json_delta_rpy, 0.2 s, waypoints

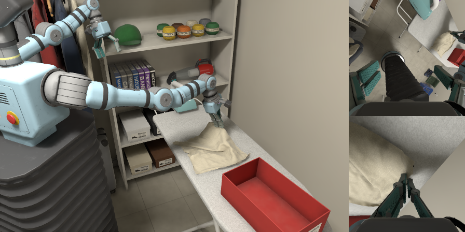R 529 -532 965, 22 -23 -95, 95 -18 26, 1. L 520 17 1235, -8 -34 -94, -12 -93 35, 120. Camera -481 -766 1624, 78 36 -52, 40 -92 -3

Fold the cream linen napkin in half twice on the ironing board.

{"right": {"position": {"x": 5.6, "y": -2.2, "z": 2.1}, "rotation": {"roll": -0.8, "pitch": -2.0, "yaw": -1.5}, "grip": 0.00}, "left": {"position": {"x": 0.1, "y": 0.4, "z": -0.3}, "rotation": {"roll": 0.4, "pitch": -0.2, "yaw": 0.1}}}
